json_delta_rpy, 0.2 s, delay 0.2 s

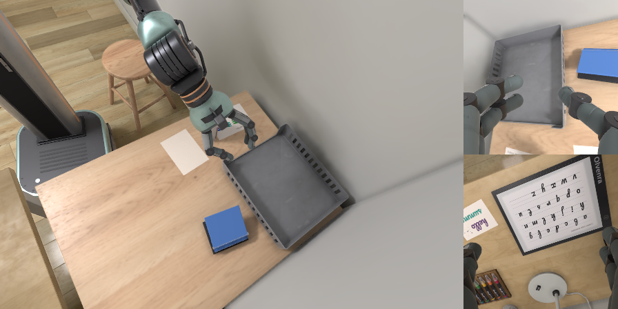R 545 -237 267, 0 0 -100, 0 100 0, 126, tips 0 -75 146, 12 74 147, -12 74 147. L 553 639 242, 52 48 -71, 25 -88 -40, 38, tips 0 28 145, 12 -27 146, -12 -27 146. Camera 764 474 732, -36 26 -89, 32 94 15

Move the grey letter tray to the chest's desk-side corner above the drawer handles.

{"right": {"position": {"x": 0.2, "y": 0.3, "z": -23.1}}, "left": {"position": {"x": 0.3, "y": 0.8, "z": -23.0}, "grip": 0.31}}
